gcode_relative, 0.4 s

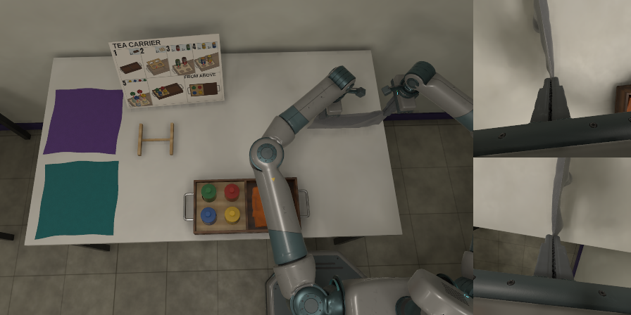R 737 -148 167, 0 0 -100, 100 4 0, 2. L 726 102 168, 1 0 -100, -100 -4 -1, 2. Base. Camera 141 436 1417, 32 0 -95, -1 -100 0

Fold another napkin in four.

T1 G91 G1 X0.0 Y0.0 Z0.0 A0.0 B0.0 C0.0 S2.0
T2 G91 G1 X0.0 Y0.0 Z0.0 A0.0 B0.0 C0.0 S0.1
